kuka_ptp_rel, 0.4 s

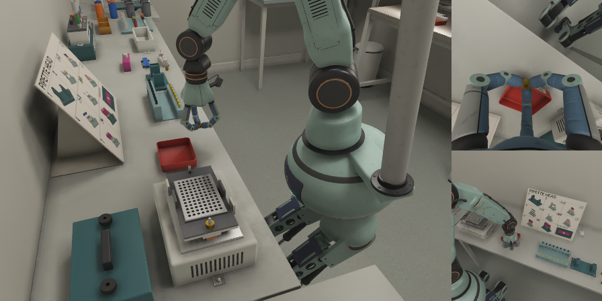R joints 22 6 132 8 32 -129, 293 -123 62, 0 1 -100, -18 98 1, 12, tips 0 -16 131, 11 7 131, -12 7 131. Torso joints 192. Base. Camera 351 721 587, -13 -80 -59, -99 16 0

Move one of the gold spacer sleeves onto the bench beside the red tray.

PTP_REL {A1 7.18, A2 8.85, A3 -1.12, A4 4.80, A5 -6.88, A6 -11.90}
GRIP(0.0)
